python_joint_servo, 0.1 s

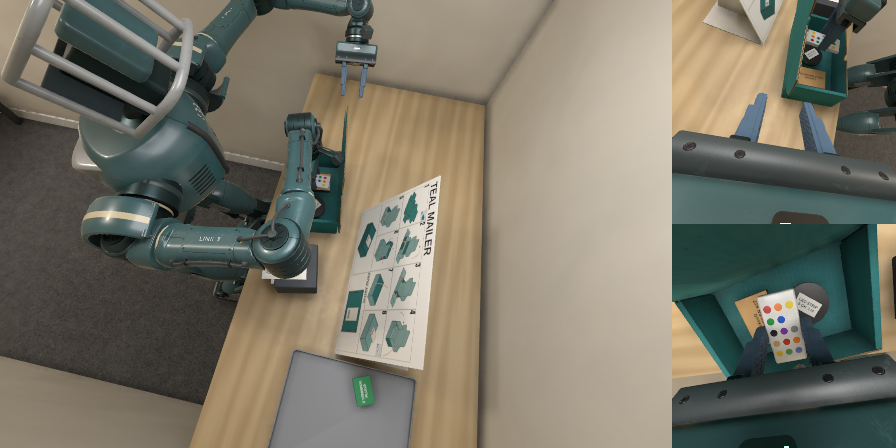R joints 106 8 -98 104 97 -82 101, 375 43 897, 12 0 -99, -11 -99 -1, 39. L joints 108 68 -102 86 144 -81 -74, 466 276 995, -3 -75 -66, -100 2 1, 40. Torso joints 288. Base. Camera 426 -426 1655, 2 40 -92, 100 5 4
right.servo_j([1.843, 0.145, -1.704, 1.816, 1.691, -1.429, 1.765])
right.gripper.move(0.039)
left.servo_j([1.885, 1.179, -1.780, 1.505, 2.507, -1.417, -1.299])
left.gripper.move(0.040)
torso.move(0.288)
base.move(0.000, 0.000, 0.000)

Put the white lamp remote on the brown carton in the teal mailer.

right.servo_j([1.839, -0.003, -1.704, 1.681, 1.694, -1.424, 1.673])
right.gripper.move(0.037)
left.servo_j([1.885, 1.178, -1.780, 1.506, 2.507, -1.416, -1.298])
